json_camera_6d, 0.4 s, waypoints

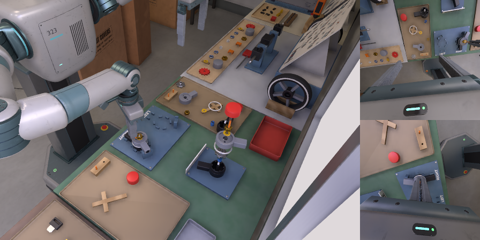R -169 48 952, -4 67 74, -51 -65 56, 4. L 42 -315 976, -4 67 74, -55 60 -58, 128. Base. Camera 1642, 4 -67 -74
{"right": {"position": [-0.169, 0.048, 0.952], "rotation": [-0.858, 0.353, -0.374, -0.512, -0.649, 0.563], "gripper": 0.004}, "left": {"position": [0.042, -0.315, 0.976], "rotation": [0.831, 0.434, -0.347, -0.554, 0.600, -0.577], "gripper": 0.128}, "base": [0.000, 0.000, 0.000]}

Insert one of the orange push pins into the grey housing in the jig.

{"right": {"position": [-0.170, 0.052, 0.956], "rotation": [-0.858, 0.353, -0.373, -0.512, -0.648, 0.564], "gripper": 0.000}, "left": {"position": [0.042, -0.315, 0.976], "rotation": [0.831, 0.435, -0.346, -0.554, 0.600, -0.578], "gripper": 0.128}, "base": [0.000, 0.000, 0.000]}
